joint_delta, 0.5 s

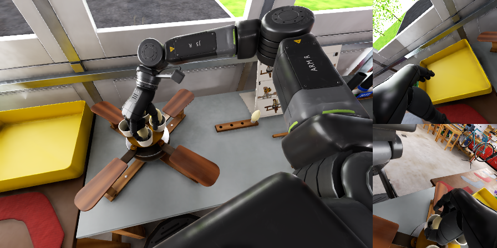R joints 99 35 -107 96 -43 64 119, 369 -65 226, -20 -3 -98, -34 94 4, 26, tips 15 18 124, 15 76 125, 6 43 75, -10 40 68, -22 39 59. L joints 117 77 -104 116 77 -69 42, 445 351 326, 0 0 -100, -100 0 0, 96, tips 15 12 123, 21 -106 124, 4 -106 125, -13 -107 122, -28 -104 102. Torso joints 357. Base. Head -28 52. Camera 59 -35 642, 54 -29 -79, -47 -88 0

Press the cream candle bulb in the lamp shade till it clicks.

R510497504496509514509501t500500500i500500500m500502502r501501499l500500500 B500500500 E501500
